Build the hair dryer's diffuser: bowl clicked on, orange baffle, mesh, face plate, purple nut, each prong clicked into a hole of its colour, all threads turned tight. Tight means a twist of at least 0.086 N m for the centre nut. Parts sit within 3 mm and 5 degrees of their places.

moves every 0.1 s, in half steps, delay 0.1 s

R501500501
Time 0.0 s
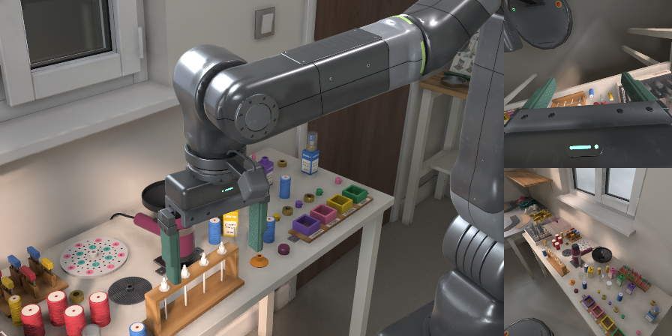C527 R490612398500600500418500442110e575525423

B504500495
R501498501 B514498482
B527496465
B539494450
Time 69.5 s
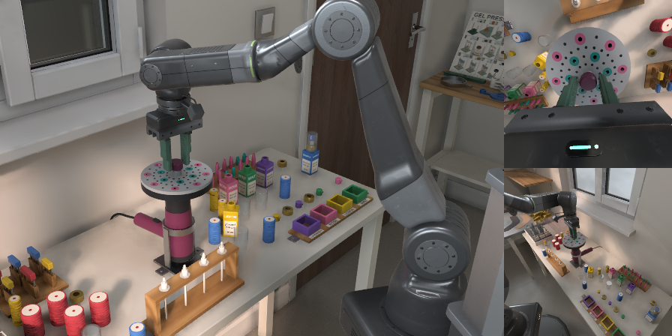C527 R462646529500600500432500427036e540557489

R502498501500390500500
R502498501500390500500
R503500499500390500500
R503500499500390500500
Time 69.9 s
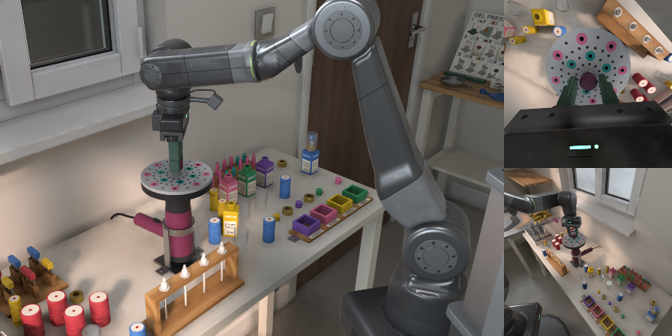C527 R462646529500600500508500400036e540557489

R503498499500390500500
R503498499500390500500
R503498499500390500500
R502498501500390500500
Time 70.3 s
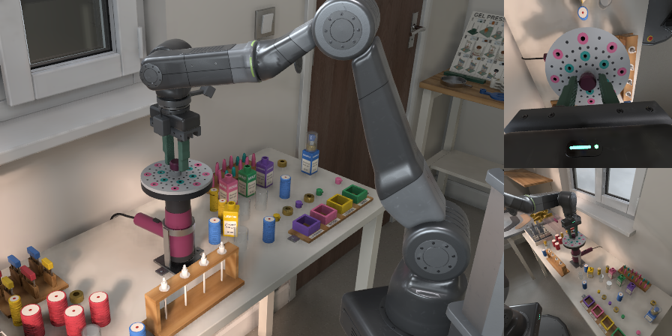C527 R462646529500600500579500439036e540557489

R502498501500392500500
R503498499500392500500
R503498499499390502500
R503498499499390502500
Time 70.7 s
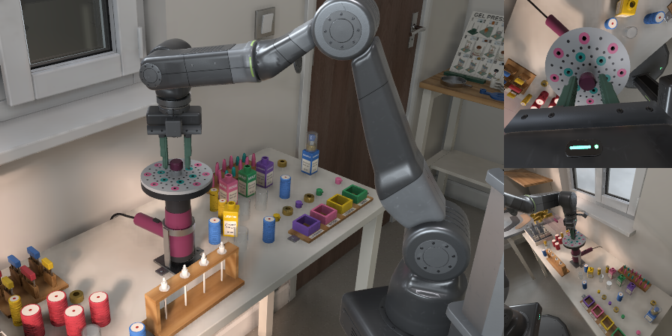C527 R462646529500600500599500516036e540557489

R503500499500390500500
R503500499500398500500
R502498501500436500500
R502498501
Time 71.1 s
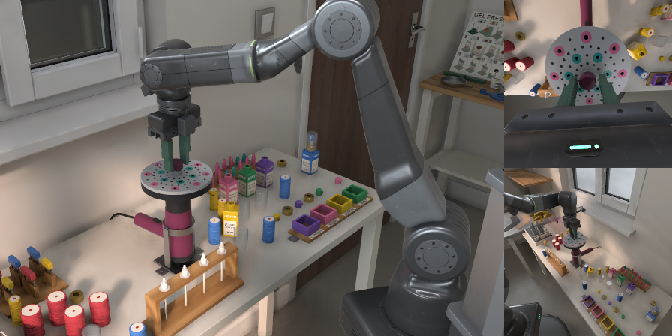C527 R462646529500600500557500582036e540557489

R503498499500496500500
hold
hold
R500498500500500500488
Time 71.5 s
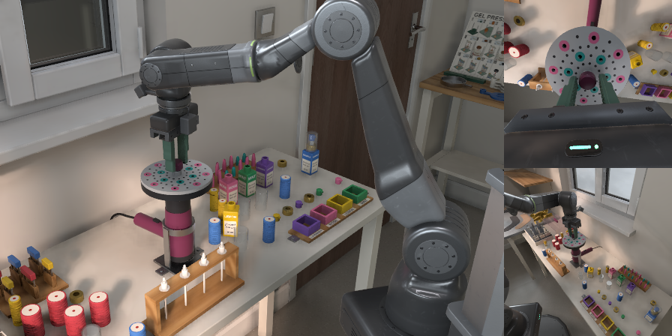C527 R462646529500600500548500588036e540557489

hold
R503500499
hold
hold
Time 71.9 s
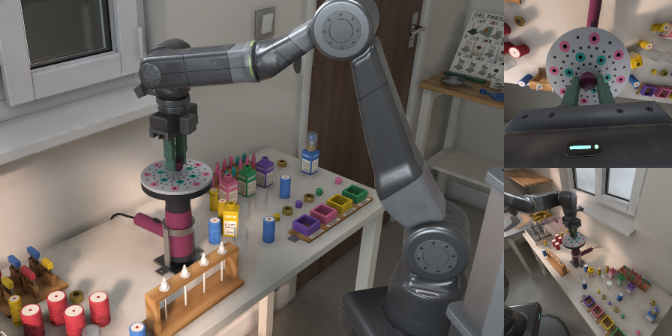C527 R461646529500600500548500588027e539557489

hold
R504500500500508500496
R504500500500548500500
R503500499500588500500
R503500499500608500500
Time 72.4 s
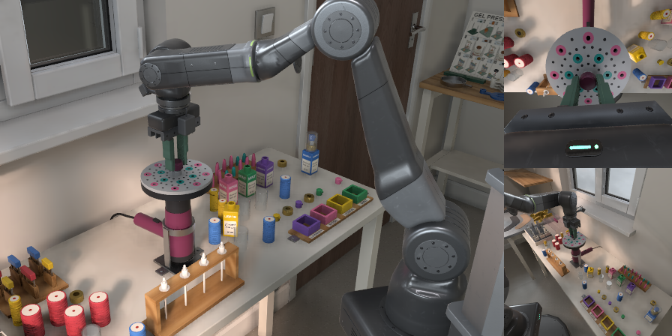C527 R461646529500600499567500574027e540557489

R503500499500612500500
R504500500500612500500
R504500500500610500500
R504500500501610498500
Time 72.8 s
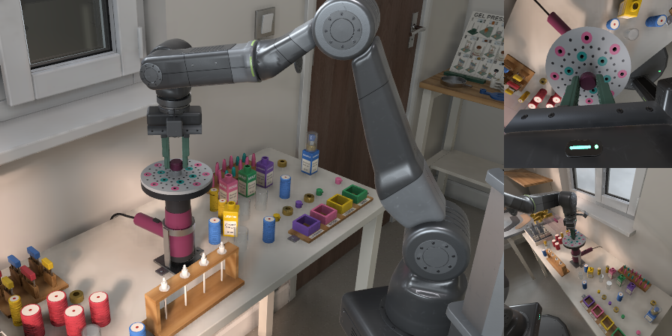C527 R461646529499600500600501500027e540557489

R504500500501612498500
R503500499500612500500
R503500499500610500500
R504500500500610500500
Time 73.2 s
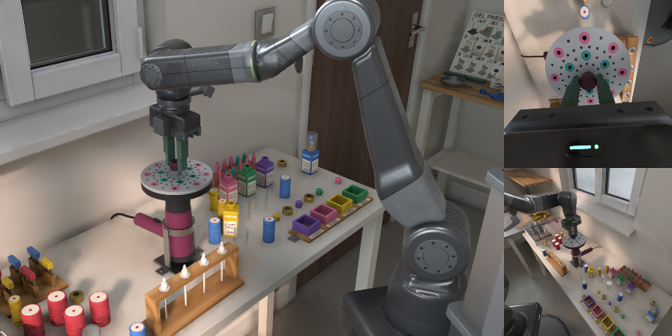C527 R461646529499600500567500426027e540557489

R504500500500612500500
R504500500500612500500
R504500500500612500500
R504500500500610500500
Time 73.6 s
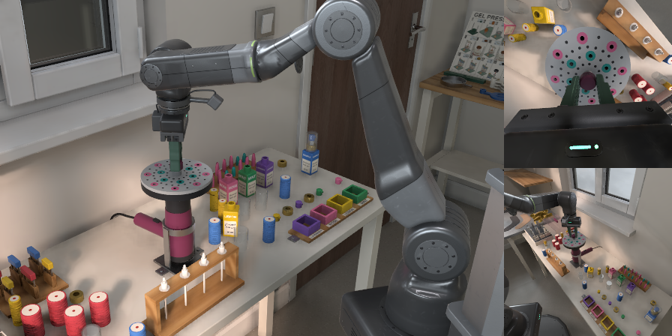C527 R461646529500600500490500401027e540557489

R504500500500610500500
R504500500500612500500
R504500500500612500500
R504500500500612500500
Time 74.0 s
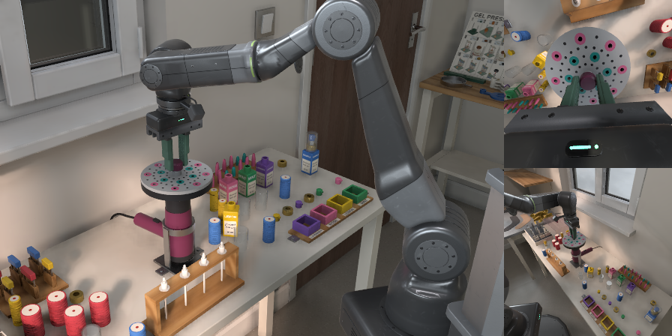C527 R461646529500600500419500441027e540557489

R504500500500612500500
R504500500500610500500
R504500500500610500500
R504500500500612500500
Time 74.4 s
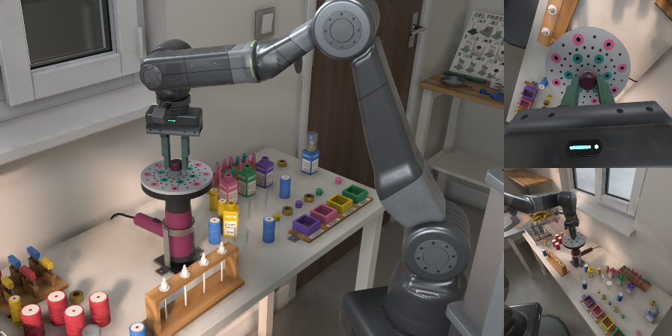C527 R461646529500600500402500520027e540557489

R504500500500612500500
R504500500500610500500
R504500500500610500500
R504500500500612500500
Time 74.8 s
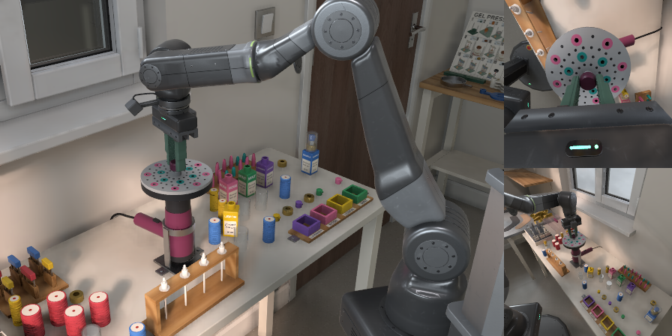C527 R461646529500600500449500586027e540557489

R504500500500604500500
R504500500500564500500
R504500500500524500500
hold
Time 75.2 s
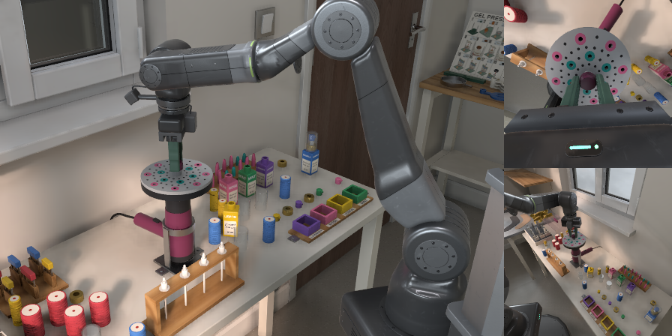C527 R461646529500600500507500600027e540557489

hold
R503498499500500500500
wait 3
R503498499500500500510
R503498499500500500509
hold
hold
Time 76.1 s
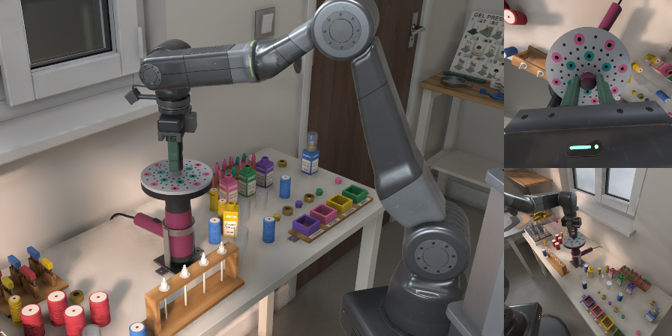C527 R461646529500600500508500600033e539557489

R503498499500496500500
R502500501500460500500
R502500501500418500500
R502498501500396500500
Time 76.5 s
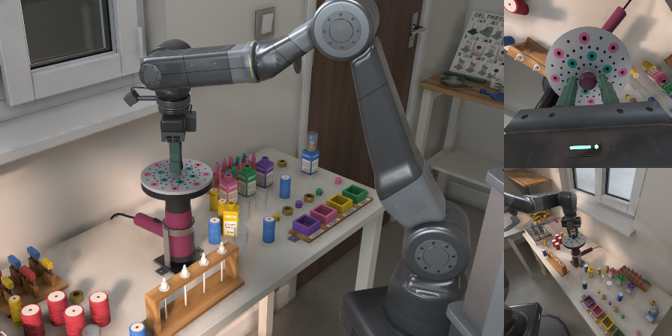C527 R462646529500600500487500599036e539558489

R503498499500390500500
R503498499500388500500
R503498499499388502500
R503498499499388502500
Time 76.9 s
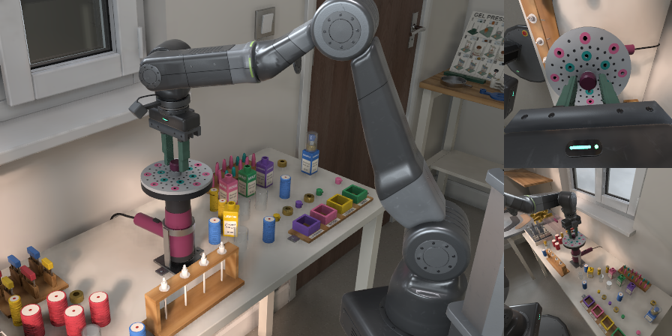C527 R462646529501600500418500558036e539558489

R504500500500390500500
R502500501500390500500
R502498501500388500500
R503498499500388500500
